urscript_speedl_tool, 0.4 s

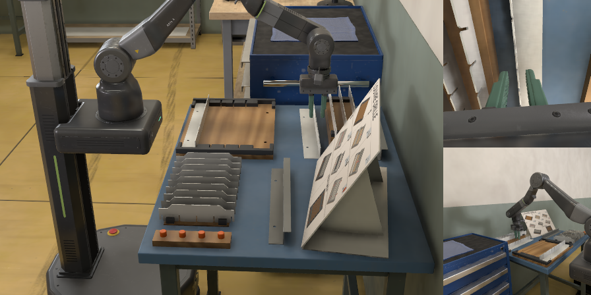R 273 789 1772, -1 100 0, -100 -1 7, 24. Base. Camera 853, -1 45 89, 100 3 0

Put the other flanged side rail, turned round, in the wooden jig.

speedl(in_tool([0.003, -0.002, 0.016, 0.00, 0.00, 0.00]), a=5)
rq_move(200)
set_base([0.000, 0.000, 0.000])
